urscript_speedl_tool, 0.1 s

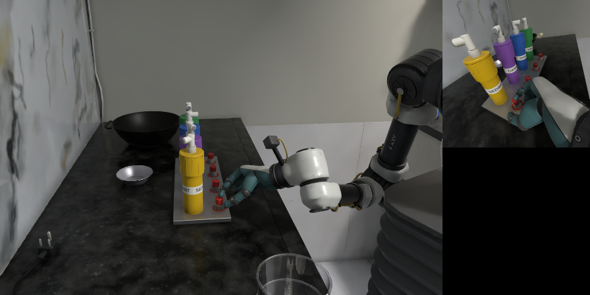R 11 449 785, -73 65 -20, -28 -2 96, 16, tips 15 24 124, 18 68 125, 6 43 74, -10 40 66, -21 39 60. Base. Camera 503, 0 37 93, 100 0 0

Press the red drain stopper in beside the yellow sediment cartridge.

speedl(in_tool([-0.016, -0.005, 0.012, 0.00, 0.00, 0.00]), a=5)
rq_move(210)
set_thumb([0.000, 0.000, 0.000])
set_index([0.001, 0.011, 0.007])
set_middle([0.000, 0.000, 0.000])
set_ring([0.000, 0.000, 0.000])
set_little([0.000, 0.000, 0.000])
set_base([0.000, 0.000, 0.00])
